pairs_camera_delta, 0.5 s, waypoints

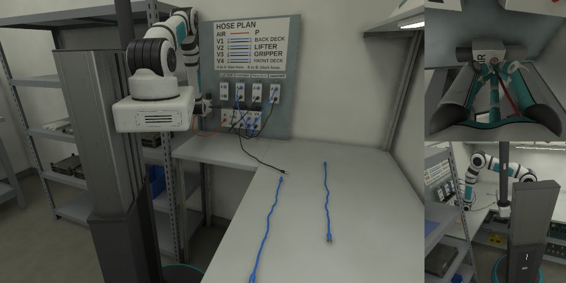R -42 -211 1442, 14 -14 98, -76 62 20, 12, tips 0 -13 147, 12 -4 147, 10 11 147, -10 11 147, -13 -4 147. Base. Camera 530, -2 -93 -37

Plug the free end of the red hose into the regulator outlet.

position x=+10 y=-8 z=+10 rotation rx=+0.2 ry=+0.3 rz=-0.1 grip=-12 thumb thumb_x=+0 thumb_y=+0 thumb_z=+0 index index_x=+0 index_y=+0 index_z=+0 middle middle_x=-9 middle_y=-5 middle_z=-5 ring ring_x=+10 ring_y=-4 ring_z=-4 little little_x=+0 little_y=+0 little_z=+0 | base forward=+0 left=+0 turn_left=+0.0
